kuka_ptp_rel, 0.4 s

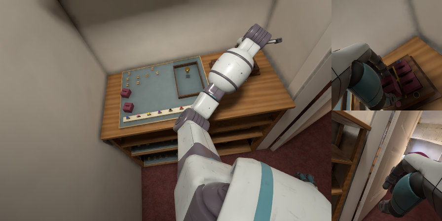R joints 1 28 -43 109 -72 -47 103, 428 -70 624, 56 13 -82, 83 -17 53, 30, tips 21 33 154, 30 83 155, 6 83 154. L joints 57 27 -19 87 8 -87 46, 848 372 896, 2 0 -100, -82 -57 -2, 43, tips 22 -25 153, 30 -88 155, 6 -88 154. Torso joints 493. Base. Camera 61 249 1604, 38 40 -83, 51 -84 -18

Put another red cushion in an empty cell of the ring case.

L: PTP_REL {A1 -0.52, A2 -0.05, A3 0.00, A4 -0.05, A5 -0.40, A6 0.95, A7 0.32}
L: GRIP(28.4)
